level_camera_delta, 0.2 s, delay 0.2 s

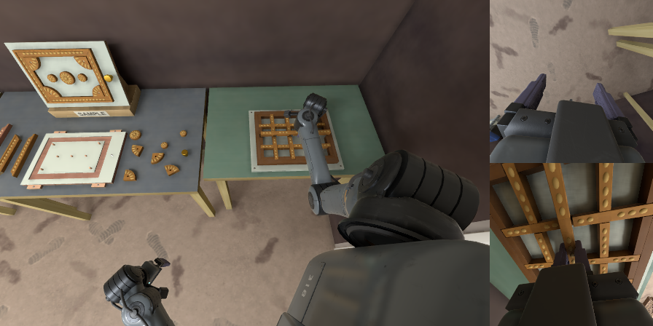R 263 766 535, 1 100 9, 3 9 -100, 16. L -319 811 -59, 0 100 0, 54 0 84, 94. Base. Head -58 64. Camera 1637, 0 90 44, 100 0 0

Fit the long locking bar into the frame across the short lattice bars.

R499504498500499499484 L500500500 B500500500
